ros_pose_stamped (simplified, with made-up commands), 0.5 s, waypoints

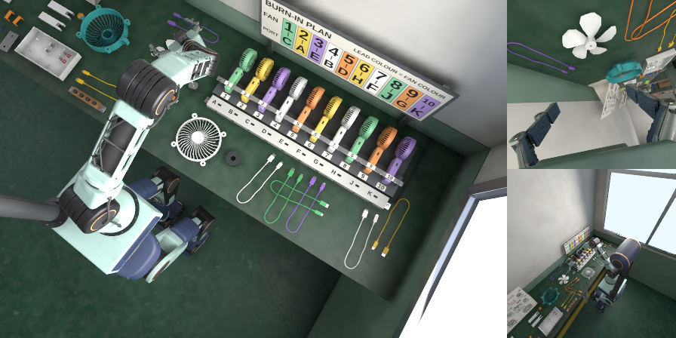R 586 269 165, 20 83 -52, -97 23 0, 138. Base. Camera 216 -389 1232, 15 13 -98, 60 -80 -1
pose: {position: {x: 0.5858, y: 0.2689, z: 0.1647}, orientation: {x: -0.543, y: 0.683, z: 0.302, w: 0.384}}
gripper: {position: 0.1380}
base: {forward: 0.0000, left: 0.0000, turn_left: 0.000}

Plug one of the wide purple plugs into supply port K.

pose: {position: {x: 0.5857, y: 0.2680, z: 0.1651}, orientation: {x: -0.542, y: 0.683, z: 0.302, w: 0.385}}
base: {forward: -0.0247, left: 0.0372, turn_left: 0.094}
